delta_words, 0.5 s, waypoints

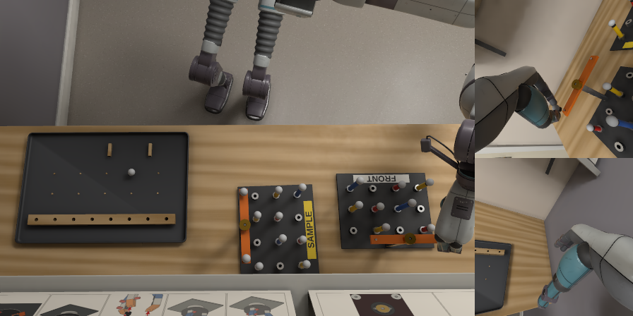R -646 837 318, 0 100 0, -47 0 -88, 119, tips 21 -14 152, 30 130 154, 6 130 155. L 468 965 87, 34 91 -24, 38 10 92, 3, tips 21 -41 152, 24 -75 154, 9 -55 80. Camera 1154, 0 96 27, 100 0 0

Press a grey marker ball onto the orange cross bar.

R right 0t500500500i500500500m500500500 L left 1 down 4 away 3 tipnear 1 close 3t501492498i501507498m500500500
